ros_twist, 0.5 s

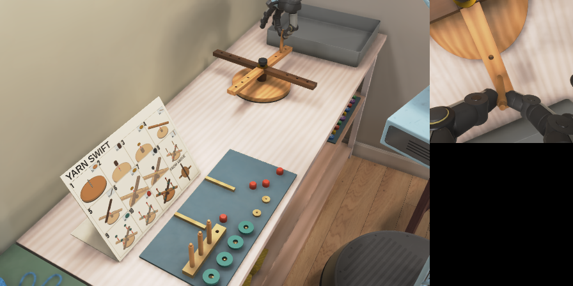R 835 -189 171, 4 2 -100, 98 -21 3, 6, tips 0 -15 175, 30 95 176, 0 14 177, -30 94 176. Base. Camera -171 1125 1006, 55 -52 -65, -69 -73 -1

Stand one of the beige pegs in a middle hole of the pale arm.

twist: {linear: {x: 0.000, y: 0.000, z: -0.022}, angular: {x: 0.01, y: 0.01, z: 0.00}}
gripper: {position: 0.000}
thumb: {thumb_x: 0.000, thumb_y: 0.000, thumb_z: 0.000}
index: {index_x: 0.000, index_y: 0.000, index_z: 0.000}
middle: {middle_x: 0.000, middle_y: 0.000, middle_z: 0.000}
ring: {ring_x: 0.000, ring_y: 0.000, ring_z: 0.000}
cmd_vel: {linear: {x: 0.000, y: 0.000}, angular: {z: 0.000}}
